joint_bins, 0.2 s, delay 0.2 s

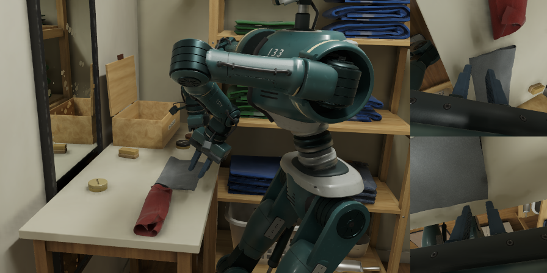R joints 67 90 -96 141 74 -75 73, 221 -312 69, -13 3 -99, -35 -94 2, 26. L joints 99 -7 -121 121 -129 60 13, 279 -96 70, 32 -29 -90, 67 -60 43, 26. Torso joints 408. Base. Camera 527 1045 542, -22 -93 -30, -97 22 2

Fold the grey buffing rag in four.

127 127 127 127 126 130 129 60 130 123 129 117 151 121 88 60 129 128 128 128
